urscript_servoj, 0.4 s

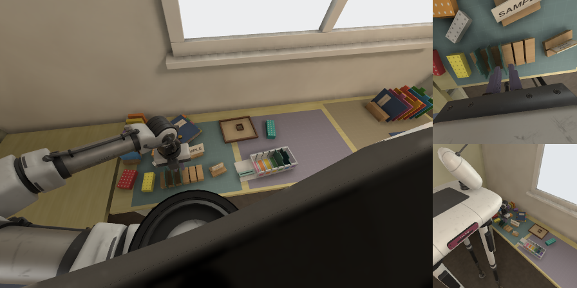R joints -74 104 101 144 -90 -72 -60, 529 20 101, 0 -1 -100, -14 -99 1, 17. Torso joints 636. Base. Head -20 56. Camera 236 -24 650, 52 -19 -83, -35 -94 0
servoj([-1.2905, 1.8211, 1.7585, 2.5068, -1.5792, -1.2516, -1.0466])
rq_move(216)
set_torso([0.636])
set_base([0.000, 0.000, 0.0000])
set_head([-0.3547, 0.9815])

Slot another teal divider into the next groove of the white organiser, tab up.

servoj([-1.2905, 1.8102, 1.7885, 2.5022, -1.5464, -1.2457, -1.0456])
